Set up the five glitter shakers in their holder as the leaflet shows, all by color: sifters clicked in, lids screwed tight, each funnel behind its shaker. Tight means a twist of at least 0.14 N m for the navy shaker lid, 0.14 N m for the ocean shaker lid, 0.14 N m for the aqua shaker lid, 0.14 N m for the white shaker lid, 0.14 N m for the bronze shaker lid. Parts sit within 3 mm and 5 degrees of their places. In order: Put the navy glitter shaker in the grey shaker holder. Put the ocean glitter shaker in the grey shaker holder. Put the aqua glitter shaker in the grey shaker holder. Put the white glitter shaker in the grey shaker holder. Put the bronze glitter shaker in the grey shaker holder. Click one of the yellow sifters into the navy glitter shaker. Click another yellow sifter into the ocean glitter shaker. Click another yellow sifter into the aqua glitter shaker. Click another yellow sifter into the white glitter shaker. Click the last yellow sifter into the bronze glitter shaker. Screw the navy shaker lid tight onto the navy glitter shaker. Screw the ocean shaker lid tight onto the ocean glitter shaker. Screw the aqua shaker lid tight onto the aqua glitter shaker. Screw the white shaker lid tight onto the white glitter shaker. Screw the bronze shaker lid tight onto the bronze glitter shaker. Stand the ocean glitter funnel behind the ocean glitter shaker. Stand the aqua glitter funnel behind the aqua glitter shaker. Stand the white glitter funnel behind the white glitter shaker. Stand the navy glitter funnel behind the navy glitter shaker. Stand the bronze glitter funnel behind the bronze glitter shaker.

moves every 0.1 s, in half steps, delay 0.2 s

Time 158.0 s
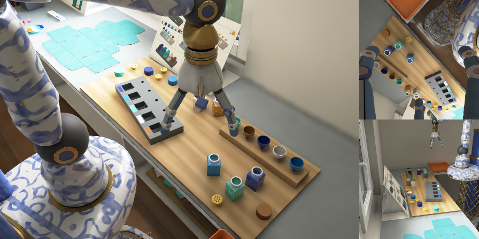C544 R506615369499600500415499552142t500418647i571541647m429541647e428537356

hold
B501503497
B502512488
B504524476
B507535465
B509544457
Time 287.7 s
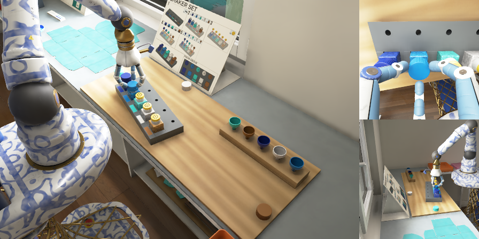C544 R451674482500600499507499400042t500471645i525515646m475515645e400558448

R501500498499392502500
R500500500502392501500
R500500500502392501500
R500498500499392502500
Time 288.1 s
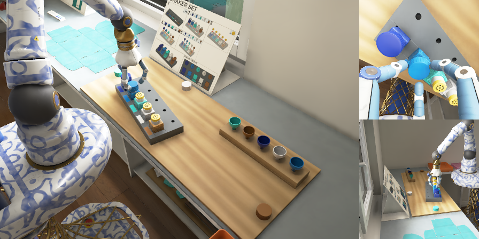C544 R451674481500600498577499437047t500468646i527516647m472516646e407554444

R502498501500392500500
R503500499500392500500
R501500498499392502500
R500500500499390502500
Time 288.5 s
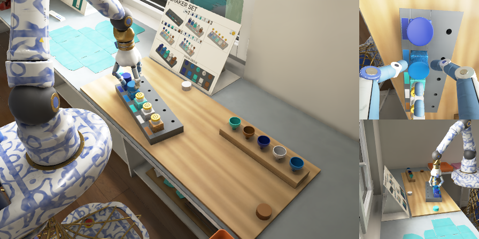C544 R451674481500600499599500513048t500468646i527516647m472516647e414552440

R502500501502392501500e522498488
R500500500502392501500
R500500500499392502500
R502500501499392502500
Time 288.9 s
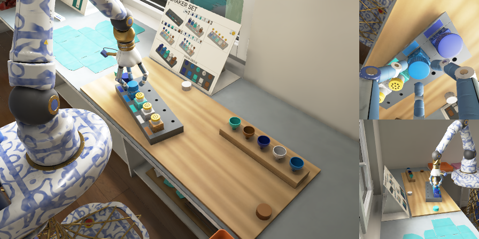C544 R451674481500600500559500581048t500468646i527516647m472516647e420550437

R502500501500392500500
R500498500500392500500
R498498499500392500500
R500500500500392500500
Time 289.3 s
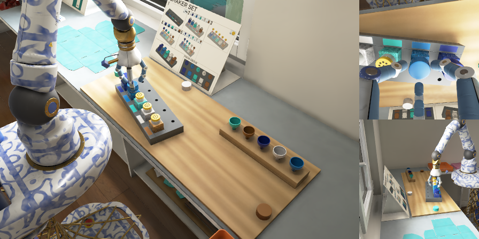C544 R451674481500600499481501598048t500468646i527516647m472516647e425550434

R500502500500392500500
R500502500499392502500
R500504500499392502500
R500506500502390501500e524504495
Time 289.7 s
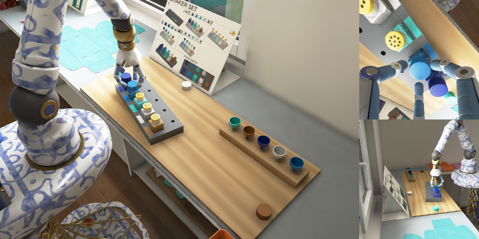C544 R451674481500600499416500554048t500468646i527516647m472516647e431550432

R498508499502394501500
R498508499500410500500
R500508500500430500500
R500506500500460500500
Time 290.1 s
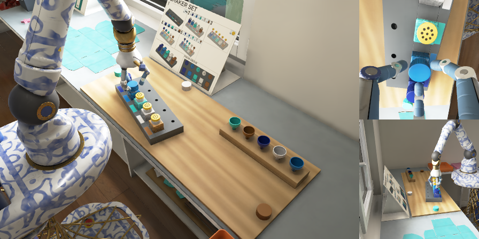C544 R451675481499600499402499478048t500468646i527516647m472516647e437551430

R498502499500486500500
hold
hold
Rt500502500i498499500m502499500
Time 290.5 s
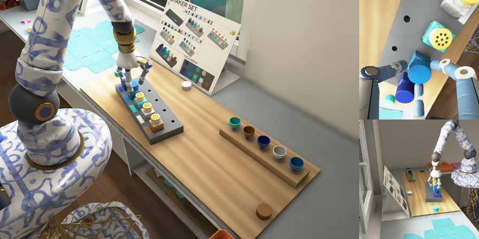C544 R451676481499600498411499454048t500468646i527516647m472516647e440552430

Rt500504500i496498500m504498500
Rm504498500
Rt500504500i496498500m504498500
Rt500504500i496497500m504498500
Ri499500500m504498500
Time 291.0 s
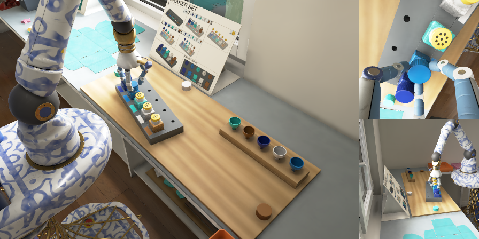C544 R451676481500600498411499454040t500472646i524514647m475514647e440552430

Rt500505498i492495497m508496497
Rt500516493i477487488m522487488
Rt500521490i472484483m527484484
Ri473484484m525485485
hold
R500502500i475484485m525487486
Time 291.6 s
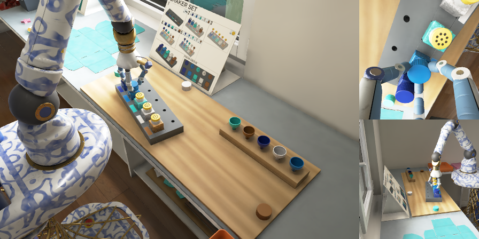C544 R451676481499600498411499454034t500475646i522513646m478512646e440552430

R500506500500504500500
R500506500500528500500
R502504501500556500500t500522490i471482482m528484483
R503504499500580500500t500525487i468481478m531482479
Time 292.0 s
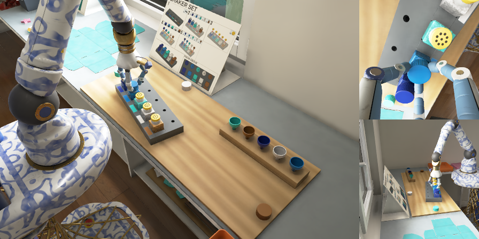C544 R451677481500600499411499455034t500475645i522513646m479512646e440553430

R503504499500596500500t500527485i465479475m534480476
R503504499500604500500
R500504500500604500500
R500504500498604499500
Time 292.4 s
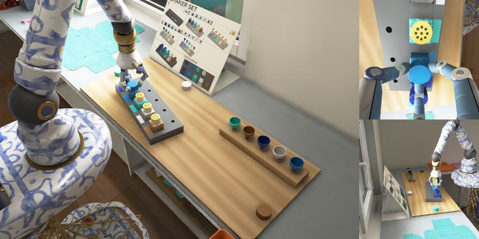C544 R451677481499600499400499508034t500476645i522513646m479512646e436552432

R503504499498604499500
R503504499500604500500
R503504499500606500500
R502504501498606499500
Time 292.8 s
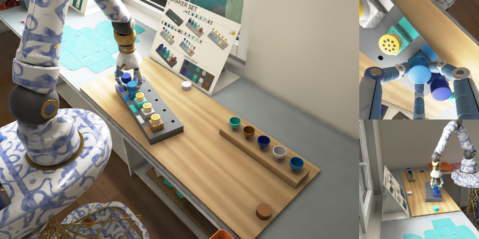C544 R451677481499600499433500575033t500476645i522513646m479512646e431552434

R502504501499604497500e465504518
R501504498501604498500
R501504498500604500500
R502504501500604500500
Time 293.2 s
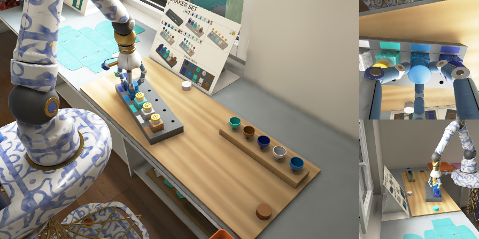C544 R451677481500600499504501600033t500475645i522513646m480512645e425552437

R502504501498604499500
R501504498498604499500
R500504500498606499500
R500504500501606498500
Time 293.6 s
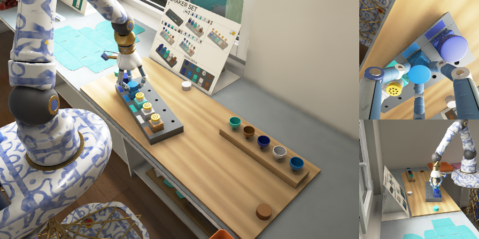C544 R451677481500600499572501569033t500475645i522513646m479512645e419552440

R500504500501604498500e464510520
R502504501498604499500
R502504501498604499500
R500504500500604500500
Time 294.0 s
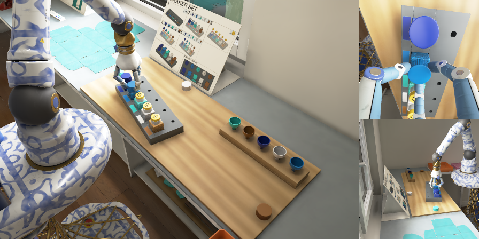C544 R451677481500600500600500499033t500475645i522513646m479512645e413554443

R500504500500604500500
R502504501498604499500
R502504501499606497500
R502504501499606497500
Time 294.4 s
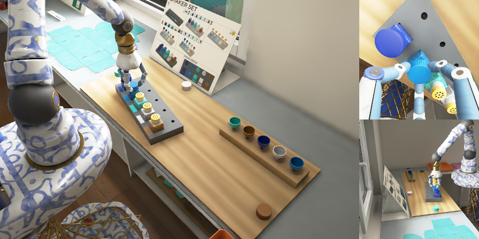C544 R450677481499600499571500430033t500475645i522513646m479512645e406556446

R501504498500602500500
R503504499500594500500
R502504501498584499500e468524519
R502502501498570499500
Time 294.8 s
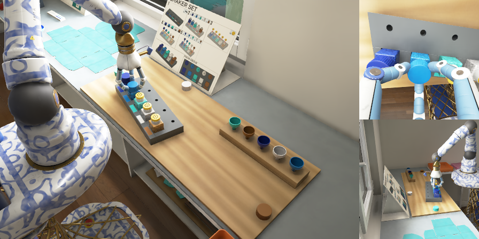C544 R450677482499600499502499400033t500475645i522513646m479512645e400560450

R503504499501556498500
R503502499501542498500i462484475m529475477
R503502499500532500500
R503502499500520500500i461487475m527472477
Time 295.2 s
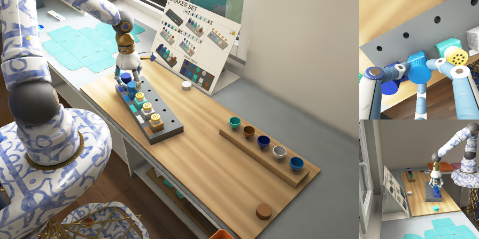C544 R450677482499600499453499412033t500476645i525508645m483517645e394564453

hold
R503502499i460488475m526471477
hold
Rt500521491i469487483m524479483
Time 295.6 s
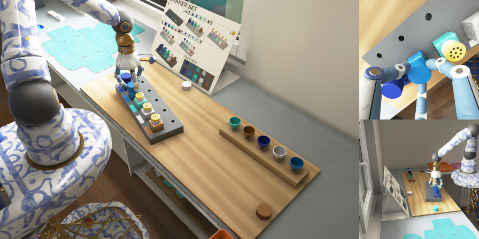C544 R450677482499600499440499420033t500475645i524508645m483517645e393565453

Rt500507497i489496496m508492496
R503500499t500499500i501500500m501500500
Rt500499500i501500500m500501500
R503496499t500499500i501501500m499501500
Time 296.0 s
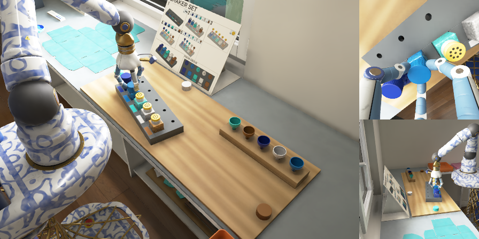C544 R450677482499600499440499420035t500474645i525508646m481517646e393565453

R503478499t500498500i502501500
R498460504503494499500t500494500i505504500m494502500
R491452518503464499500t500493500i504506500m491501500
R483456536500434500500t500495501i503506501m492500501
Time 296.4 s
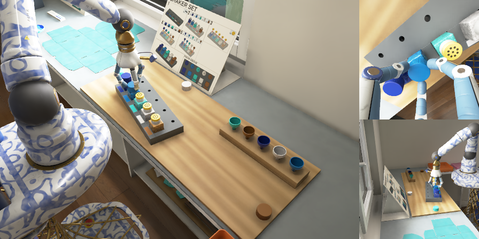C544 R451674482499600499440499420040t500472645i527509646m480518646e393564452

R477476551500414500500i501504501m495499501
R472498558500406500500i500503501e509504506
R471508561500404500500m499499500
R471510561500402500500
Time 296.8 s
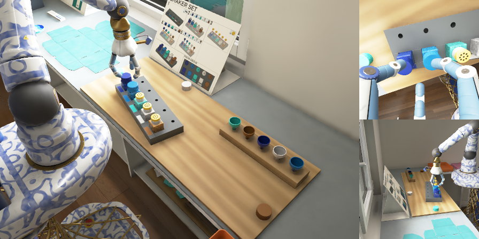C544 R447667490500600500487500401052t500466646i530516647m471519647e393559448

R473510560502402501500
R471512560502404501500
R471512561502404501500
R471510561502402501500
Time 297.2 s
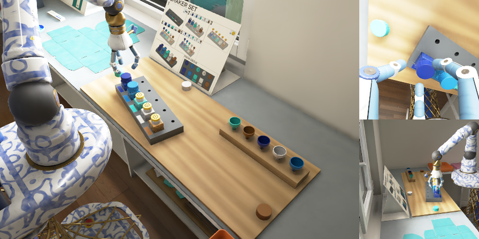C544 R441669503500600499557499418053t500466646i530517647m471518647e396562451

R471510560502402501500
R471510560502404501500e512526522
R471516560503404499500
R473524556502402501500
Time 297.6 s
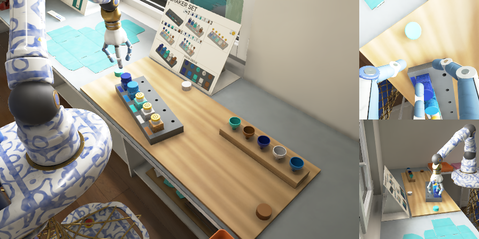C544 R434672517500600499597500477053t500466646i530517647m471518647e400566455

R479538546502404501500
R484550534502412501500
R489554521502438501500
R496548509502468501500
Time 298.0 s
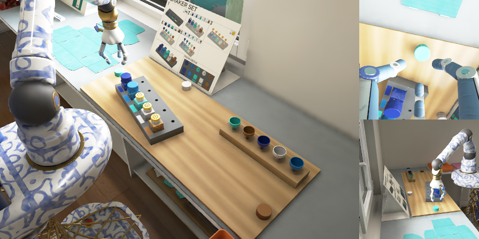C544 R429679528500600499588500547053t500466646i530517647m471518647e404573461

R499528502502488501500
hold
hold
hold
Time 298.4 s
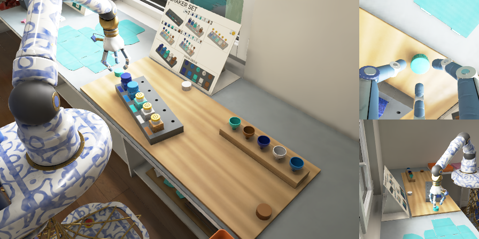C544 R428687530500600500575500566053t500466646i530517647m471518647e407579465

R501514503
R500526504
R501530503
R500526500
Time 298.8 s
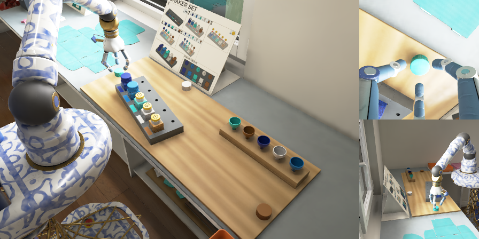C544 R428689530500600500575500566053t500466646i530517647m471518647e407580466

R500516500
R500506500
R500500500
hold
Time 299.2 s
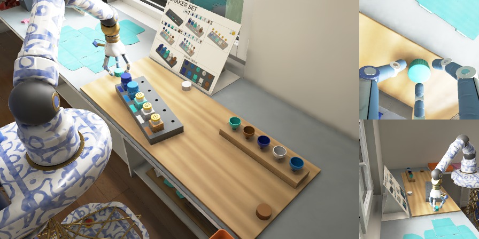C544 R428693530500600500576500566053t500466646i530517647m471518647e407583467

Rt500502500i497498499m502498500
Rt500508500i492495499m507495500
Rt500504500i498499499m502498500
Rt500508497i489494496m511494496
Rt500501500i499500500m502499500
Rt500503501i498499501m503498501
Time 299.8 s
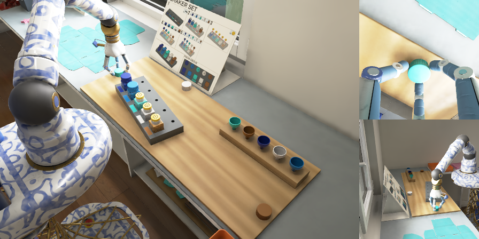C544 R428693530500600500576500566042t500471646i525514646m475515647e407583467

Rt500508498i490494497m511494496
Rt500520491i475486486m526485485
R500496500501498498500t500528484i466480476m535480475
R501476498501494498500i467481477m533480476
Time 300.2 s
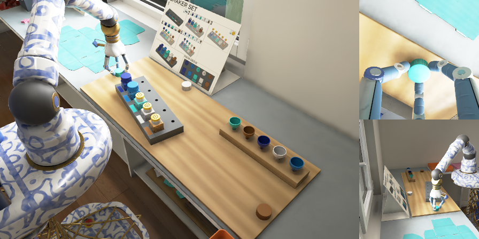C544 R428693530500600500576500566037t500473647i523513646m477513647e407583467

R502454494500484500500
R507438483500454500500t500526486
R513432473498426499500
R520434461498410499500
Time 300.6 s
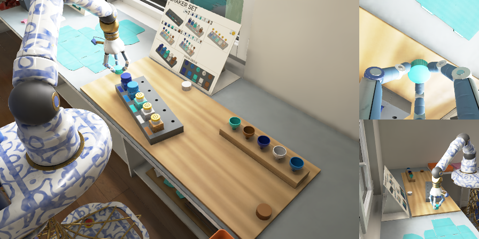C544 R428688530500600500572500570034t500476645i522512645m479514645e407580466

R527442450498404499500
R528452442498402499500e530444452
R529460439498402499500e529448449
R532470433498402499500e535454447
